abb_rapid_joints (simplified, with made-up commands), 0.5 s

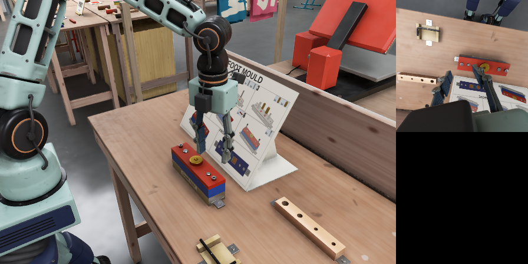R joints -33 31 -68 110 33 62 107, 434 -153 1048, -1 0 -100, -41 91 1, 60. Torso joints 394. Base. Camera 83 -696 1506, 42 74 -53, 86 -52 -4
MoveAbsJ [-32.6,31.4,-68.2,110.0,32.8,62.1,106.5], v10, fine, tool0;
g_MoveTo 60.4;
Set_torso [394.0];
Set_base [0.0,0.0,0.0];

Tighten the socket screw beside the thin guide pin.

Stop;
